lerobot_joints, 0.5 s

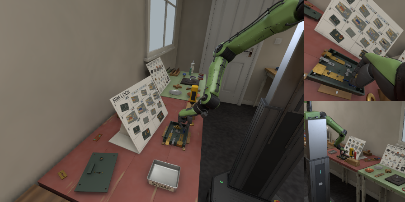R joints -41 41 91 -65 121, 122 -515 50, -4 1 -100, -13 -99 0, 0, tips 15 36 125, 16 58 125, 7 43 74, -10 40 66. Torso joints 874. Base. Camera 812 -424 550, -82 -35 -45, -41 91 3
{"j1.pos": -40.9, "j2.pos": 41.3, "j3.pos": 91.1, "j4.pos": -64.9, "j5.pos": 120.5, "grip.pos": 0, "thumb_x.pos": 15.3, "thumb_y.pos": 35.8, "thumb_z.pos": 124.8, "index_x.pos": 16.0, "index_y.pos": 58.1, "index_z.pos": 125.5, "middle_x.pos": 6.6, "middle_y.pos": 43.4, "middle_z.pos": 74.0, "ring_x.pos": -9.7, "ring_y.pos": 40.3, "ring_z.pos": 66.1, "t1.pos": 874.4, "forward.pos": 0.0, "left.pos": 0.0, "turn_left.pos": 0.0}

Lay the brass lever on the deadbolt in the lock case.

{"j1.pos": -42.2, "j2.pos": 42.4, "j3.pos": 92.2, "j4.pos": -64.7, "j5.pos": 121.7, "grip.pos": 27, "thumb_x.pos": 15.3, "thumb_y.pos": 15.6, "thumb_z.pos": 124.8, "index_x.pos": 14.9, "index_y.pos": 78.4, "index_z.pos": 125.5, "middle_x.pos": 6.6, "middle_y.pos": 43.2, "middle_z.pos": 73.5, "ring_x.pos": -9.7, "ring_y.pos": 40.3, "ring_z.pos": 65.9, "t1.pos": 874.4, "forward.pos": 0.0, "left.pos": 0.0, "turn_left.pos": 0.0}
